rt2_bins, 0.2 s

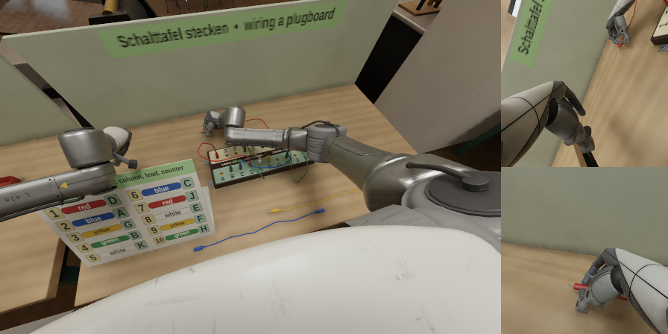R 748 16 830, 2 57 -82, 100 -3 1, 0, tips 18 39 121, 19 62 123, 7 48 69, -11 45 61. L 582 288 983, 14 42 -90, -95 32 0, 12, tips 16 -30 122, 18 -71 124, 7 -47 80, -11 -43 71. Base. Head -17 59. Camera 122 -17 1499, 49 -15 -86, -28 -96 0

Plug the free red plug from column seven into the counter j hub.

0 123 122 160 113 129 132 255 128 128 128 128 128 128 128 128 127 128 129 128 128 128 128 128 128 128 225 128 128 128 128 128 128 128 128 128 128 128 128 128 128 128 128 128
